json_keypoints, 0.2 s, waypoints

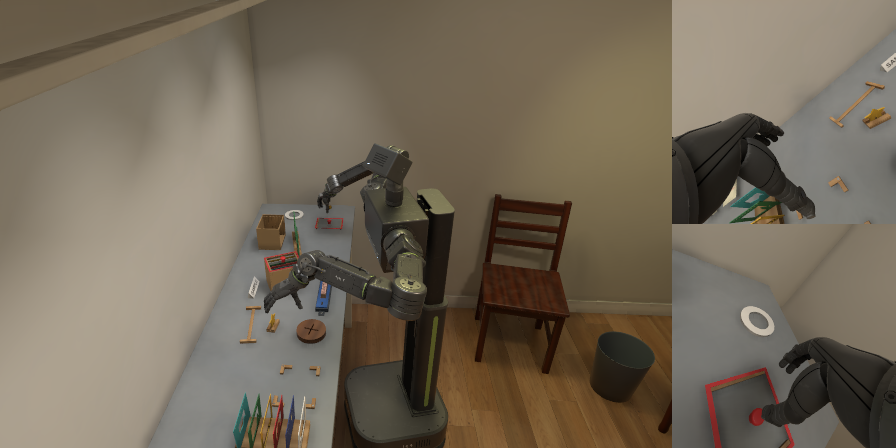R 222 -649 951, 1 0 -100, 36 -93 0, 52, tips 12 7 104, 20 72 105, 5 72 105, -8 34 55, -18 33 50. L 481 291 1128, 0 0 -100, -98 20 0, 81, tips 13 10 103, 18 -89 104, 3 -90 105, -11 -90 102, -24 -88 86. Base. Camera 494 1428 2079, -14 -85 -50, -99 17 -2
{"right": {"points": [221.6, -649.2, 1071.2, 209.2, -615.4, 951.2, 235.2, -682.4, 951.2], "thumb": [12.2, 7.1, 104.3], "index": [19.8, 71.6, 105.4], "middle": [5.4, 71.5, 104.8], "ring": [-8.1, 33.9, 55.2], "little": [-18.0, 32.7, 50.2]}, "left": {"points": [480.8, 290.7, 1248.4, 431.7, 300.8, 1128.3, 530.3, 280.8, 1128.5], "thumb": [12.7, 10.3, 103.3], "index": [17.7, -89.0, 104.3], "middle": [3.3, -89.5, 105.3], "ring": [-10.5, -90.1, 102.1], "little": [-23.7, -87.9, 85.7]}, "base": [0.0, 0.0, 0.000]}

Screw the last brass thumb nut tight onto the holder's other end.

{"right": {"points": [219.1, -655.3, 1079.7, 206.7, -621.4, 959.7, 232.8, -688.5, 959.7], "thumb": [12.2, 7.2, 104.3], "index": [19.8, 72.3, 105.4], "middle": [5.4, 72.0, 104.8], "ring": [-8.2, 34.1, 55.2], "little": [-17.8, 32.7, 50.3]}, "left": {"points": [480.7, 289.8, 1248.5, 431.6, 300.0, 1128.5, 530.3, 280.5, 1128.6]}, "base": [0.0, -0.8, 0.000]}
